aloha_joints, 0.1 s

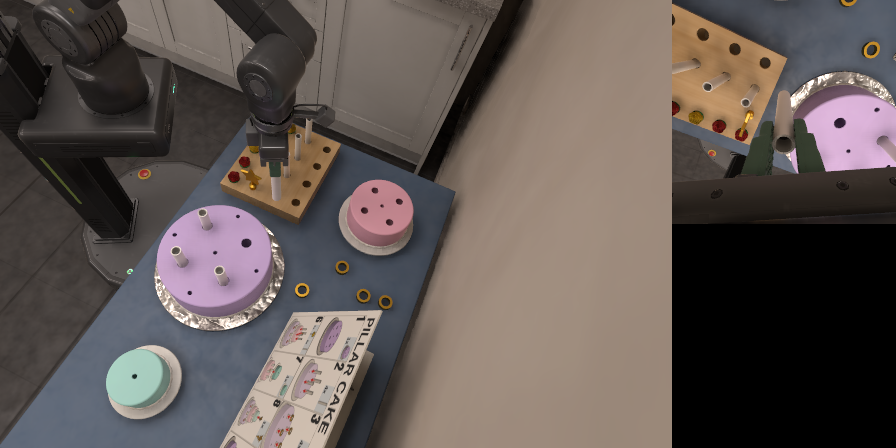R joints 31 33 92 0 56 -31, 422 -290 232, 0 1 -100, 0 -100 -1, 18. Torso joints 472. Base. Camera 427 -753 869, 14 46 -88, 99 -9 11
[0.538, 0.569, 1.601, 0.008, 0.972, -0.544, 0.17, 0.472, 0.000, 0.000, 0.000]

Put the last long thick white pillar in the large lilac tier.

[0.647, 0.580, 1.583, 0.000, 0.980, -0.648, 0.09, 0.472, 0.000, 0.000, 0.000]
